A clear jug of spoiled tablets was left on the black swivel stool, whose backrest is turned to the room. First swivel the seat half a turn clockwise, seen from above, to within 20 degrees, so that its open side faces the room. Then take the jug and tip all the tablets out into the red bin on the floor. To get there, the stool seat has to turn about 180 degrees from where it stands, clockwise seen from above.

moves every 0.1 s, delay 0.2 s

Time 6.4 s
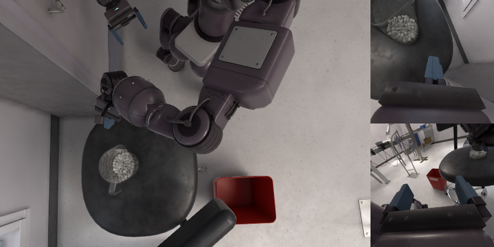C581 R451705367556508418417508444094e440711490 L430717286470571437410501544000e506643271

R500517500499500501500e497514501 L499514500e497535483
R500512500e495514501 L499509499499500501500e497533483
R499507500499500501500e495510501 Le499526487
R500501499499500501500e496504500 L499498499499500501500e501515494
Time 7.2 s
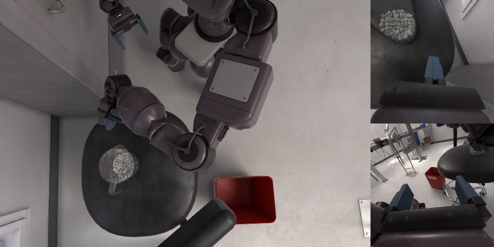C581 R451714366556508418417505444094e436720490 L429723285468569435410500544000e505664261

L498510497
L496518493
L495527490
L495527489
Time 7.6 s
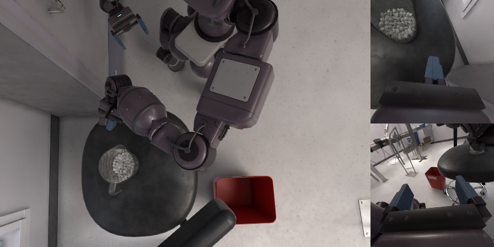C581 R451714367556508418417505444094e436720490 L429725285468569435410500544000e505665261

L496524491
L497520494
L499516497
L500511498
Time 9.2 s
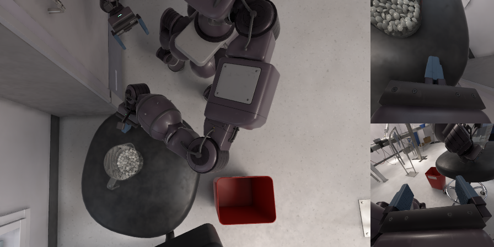C581 R451715367556508418417506444094e437720490 L442739285461570441416500555000e517672258

L553509490503505498500
L553509485502503498500
L551508480502502498500
L549508475502502498500e554481497
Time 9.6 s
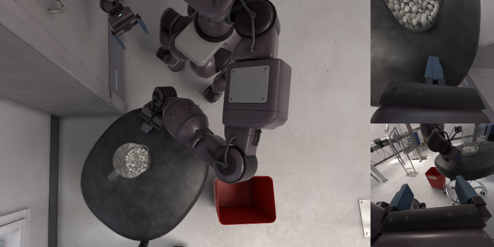C581 R451715367556508418417506444094e437720490 L463739284456572446422500563000e535667252

L546508470e553478501
L543508466501501499500e551478505
L539508463
L533508464500501499500
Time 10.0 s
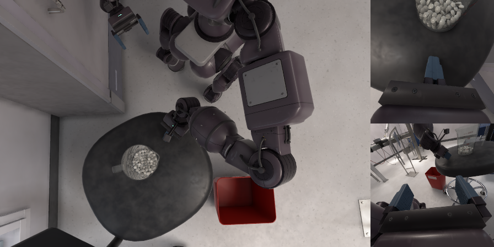C581 R451715367556508418417506444094e436720490 L482739275455573449424500566000e557659251

L524508471
L516508479501501498500
L510508489
L506508495
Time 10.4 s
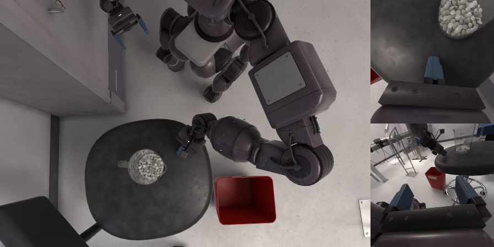C581 R451715367556508418417506444094e437720490 L493739263454572449426500567000e574650254

hold
hold
L506508492501500499500
L509508482500501499500
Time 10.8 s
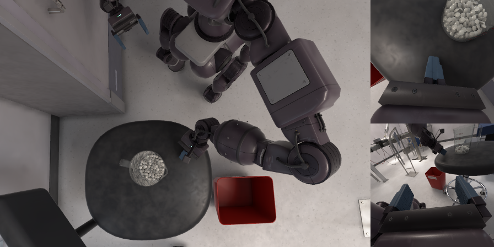C581 R451714367556508418417506444094e436720490 L496739259453573450426500568000e577649255

L513508468500502499500
L514508458500503499500
L512508450499505500500
L508508447499507501500
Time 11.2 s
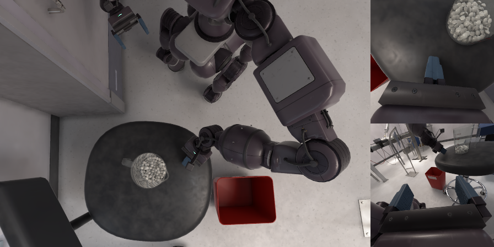C581 R451714367556508418417505444094e436720490 L499739251452573451428499570000e580646257

L501508447499508501500
L496508447499509500500e491502496
L490508449499510501500e485506493
L485508451499510501500e483511492
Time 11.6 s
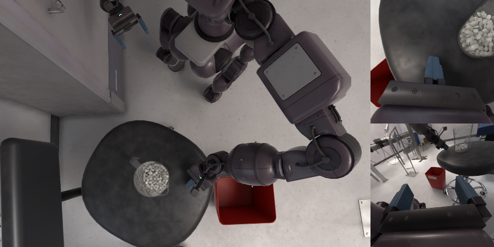C581 R451714367556508418417506444094e437720490 L502739230445571455436500577000e585643259

L480508453499511501500
L475508455499512501500
L470508458499513501500
L466508462499513501500
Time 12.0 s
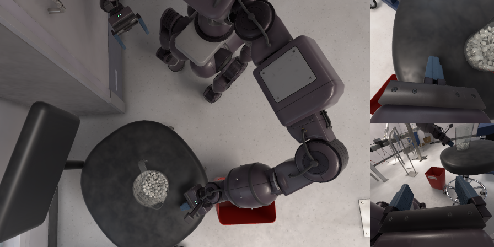C581 R451714367556508418417505444094e436720490 L497739212438569462447500585000e580646256

L464508468500512500500
L465508473500512500500
L471508481500509500500
L479508488499506500500
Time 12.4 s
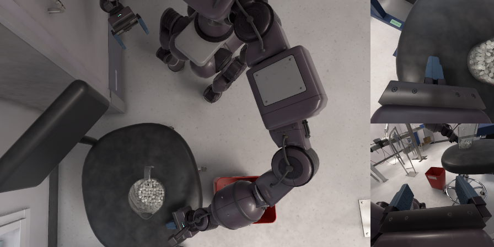C581 R451714367556508418417505444094e436720490 L483739194430567475466500594000e569657253

L489508495499503500500
hold
hold
hold
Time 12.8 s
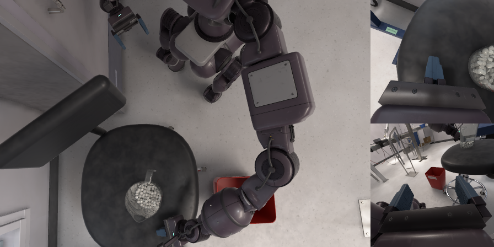C581 R451714367556508418417505444094e436720490 L476739190427566480473500596000e560663252

L499496501
L499482502500498499510
L499462503499495501508
L500451505499492501514
L500456506500491501500
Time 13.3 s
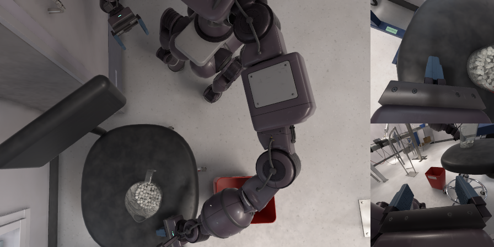C581 R451715366556508418417506444094e436720490 L475737190428566479472500596000e560660251

L498463506500491501500
L499466507499491502515
L500467506499491502500
L500471506499492501500
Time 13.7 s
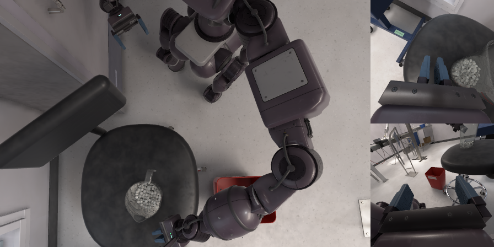C581 R451714366556508418417506444094e436720490 L475718192430564470461500592014e564642252

L499473505500493501500
L500475505500493501508
L501482503500495501500
L500489502499497500500
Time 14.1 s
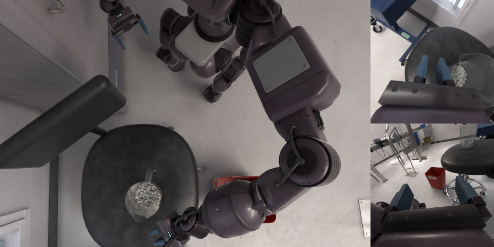C581 R451714366556508418417506444094e436720490 L475704195432562461450500587022e563625255

L500494502500497500500
L499491502499497501500
L500491503
L500493503500498500500
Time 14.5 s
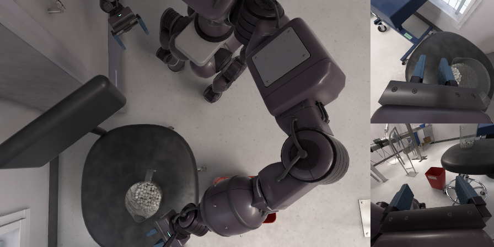C581 R451714366556508418417506444094e436720490 L475698196434561456445500583030e560616257

L500494502500497500500
L499492503500497500500
L500492503500497500500
L500492503500497500500
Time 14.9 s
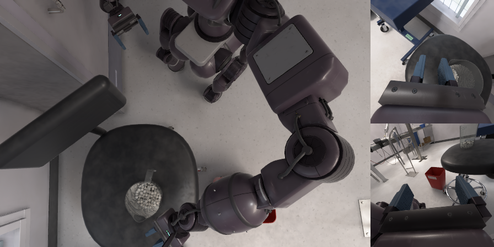C581 R451714366556508418417506444094e436720490 L475694197435560453442500581030e562614258

L500493503500498500500
L499492507500497501510e508500502
L498489523499491502500e519505503
L497487541498486502518e526511502
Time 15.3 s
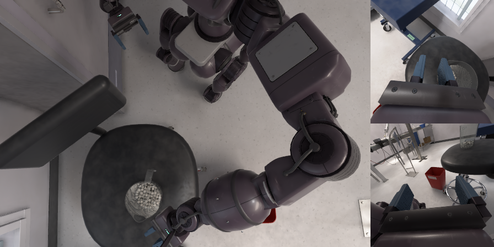C581 R451714367556508418417506444094e436720490 L475690199437560451439500579030e564612259

Re499501500 L496491552498485502500e522518500
Re499499500 L495497554498485502525e511520496
L496499554497485502500e499517494
L497501555497485502508
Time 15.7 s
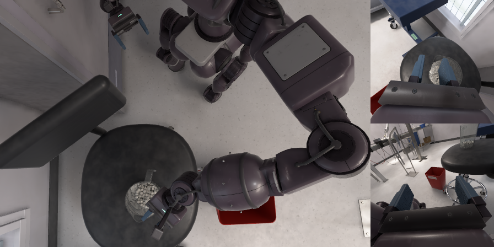C581 R451715367556508418417506444094e436720490 L473686213444557440427500568041e572616260

L495506553497485502500
L495511550497485502500
L498525543497485501500
L498539534497484501500
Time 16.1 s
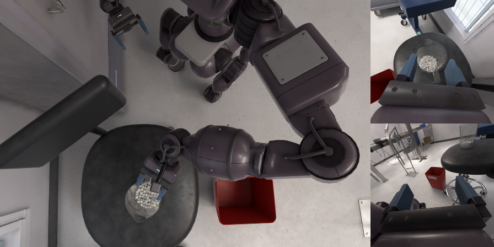C581 R451715366556508418417506444094e436720490 L472686236457553427414500551063e567621257

L499547525497485501500
L500544519497487501500e449529496
L501533513498491501500
L500521509499494500500
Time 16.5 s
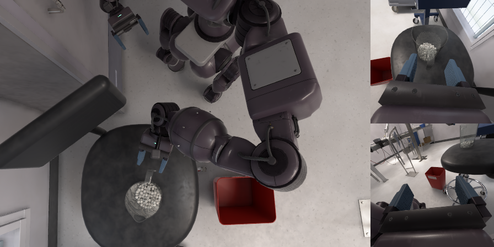C581 R451715366556508418417506444094e436720490 L471697250472549418406500533063e544628252

L500512504
L499504501
hold
hold
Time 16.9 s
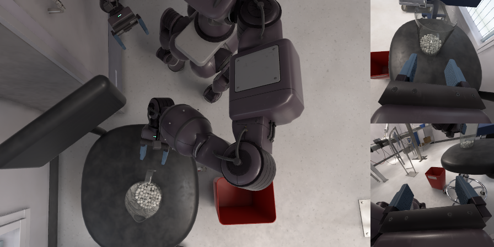C581 R451715366556508418417506444094e436719490 L471710255482547414402500521063e533636252

L498506493500500500500
L497510486500500500496
L497512482
L496512482500500500493
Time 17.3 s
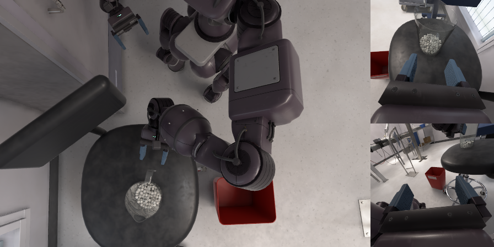C581 R451714367556508418417506444094e436719490 L471710255482547414402500521063e533636252

L496513482
L496513482
L497512483
L497509487
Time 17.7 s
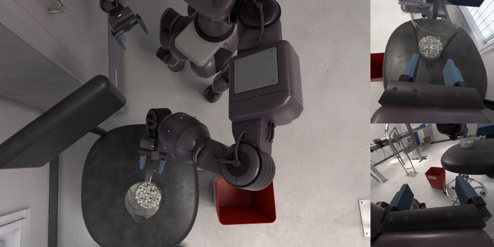C581 R451714367556508418417506444094e436719490 L469716247482547414402500521056e534639252

L498505493
hold
hold
L500500500500500500460
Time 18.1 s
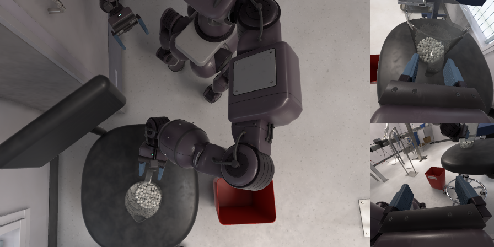C581 R451714366556508418417506444094e436719490 L468719242482547414402500521056e534641251

L500500500500500500460
L500500500500500500460
hold
L500500500500500500460
L500500500500500500468
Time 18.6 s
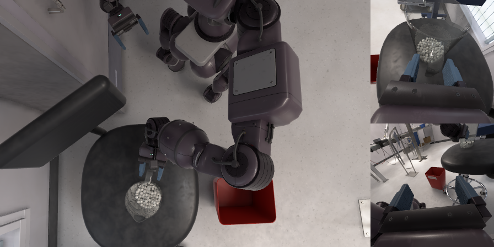C581 R451714367556508418417506444094e436719490 L468719242482547414402500521046e534641251

hold
hold
L501499500
L500492500e500492500
L500484500
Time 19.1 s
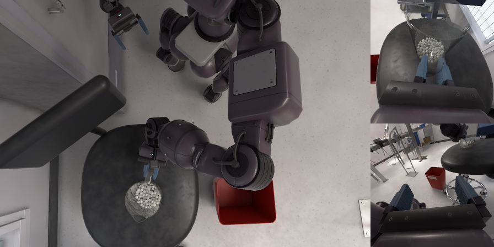C581 R451714367556508418417506444094e436719490 L468719242482547414402500521022e534641251

L499477500
L500477500
L500486500
L500495500
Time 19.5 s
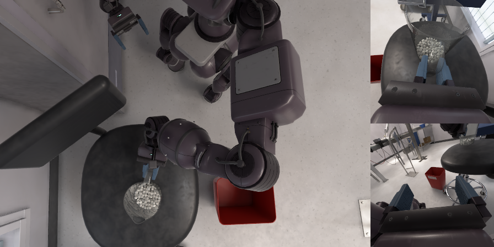C581 R451714366556508418417505444094e436720490 L468713242482548414402500521022e536637251

hold
hold
L512498498498498501500
L526497495499495501500
